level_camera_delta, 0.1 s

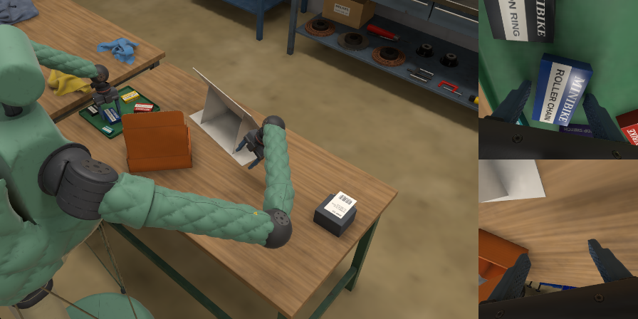R 34 1356 1346, -50 86 6, 56 38 -74, 80. L -600 1447 1724, 11 98 -18, 82 1 57, 72. Base. Camera 2251, 1 71 70, 100 -1 0

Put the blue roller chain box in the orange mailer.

R500500500 L500503499500500500500 B500500500
